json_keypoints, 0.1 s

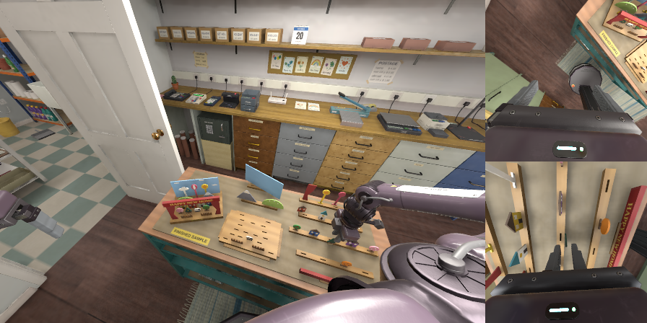R 251 -499 91, 0 0 -100, -85 53 0, 20. L 419 344 431, 0 0 -100, -1 -100 0, 110. Base. Head -22 42. Camera 119 -21 776, 69 -29 -66, -38 -93 0
{"right": {"points": [251.5, -499.1, 210.6, 268.2, -510.0, 90.5, 233.8, -488.7, 90.6]}, "left": {"points": [418.1, 344.0, 550.8, 418.1, 278.6, 431.0, 418.9, 408.6, 430.6]}, "base": [0.0, 0.0, 0.000], "head": [-0.388, 0.735]}

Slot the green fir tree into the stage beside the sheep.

{"right": {"points": [250.6, -499.6, 197.4, 267.4, -510.6, 77.3, 233.0, -489.4, 77.4]}, "left": {"points": [418.2, 343.8, 550.7, 418.3, 278.6, 430.9, 419.0, 408.6, 430.6]}, "base": [-0.1, -0.1, 0.000]}
